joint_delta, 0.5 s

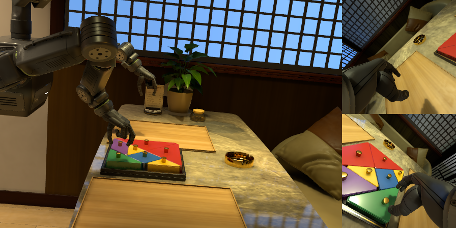R joints 117 18 -128 136 50 -72 133, 400 -41 108, 4 5 -100, 100 -6 4, 45, tips 13 10 105, 20 68 105, 6 68 105, -9 34 55, -18 33 50. L joints 115 91 -109 123 69 -60 37, 471 382 200, 10 0 -99, -99 0 -10, 25, tips 12 -13 104, 13 -66 105, 5 -37 62, -8 -34 55, -18 -33 50. Torso joints 627. Base. Camera 504 -1380 539, 4 97 -23, 99 -2 10

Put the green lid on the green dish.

R648800473540571620128499t500500500i500500501m500500500r500500500l500500500 L500499500499500500500499t500500500i500500500m500500500l500500500 B500500500
